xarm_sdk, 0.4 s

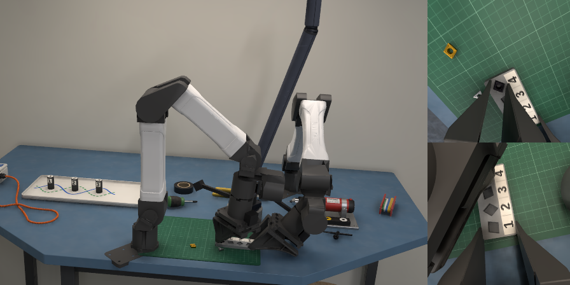R -112 88 16, 45 37 -82, 63 -78 -1, 44. L -53 144 21, 10 2 -99, 1 -100 -2, 21. Camera -878 1009 669, 67 -67 -31, -69 -72 5
right.set_servo_cartesian([-112.4, 87.5, 16.3, -179.4, -35.3, 38.6])
right.set_gripper_position(504)
left.set_servo_cartesian([-53.3, 143.8, 21.3, -178.9, -5.9, 0.2])
left.set_gripper_position(234)

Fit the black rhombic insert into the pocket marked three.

right.set_servo_cartesian([-112.3, 87.4, 16.3, -179.4, -35.3, 38.6])
right.set_gripper_position(464)
left.set_servo_cartesian([-52.6, 143.3, 21.7, -179.1, -6.1, 0.3])
left.set_gripper_position(109)
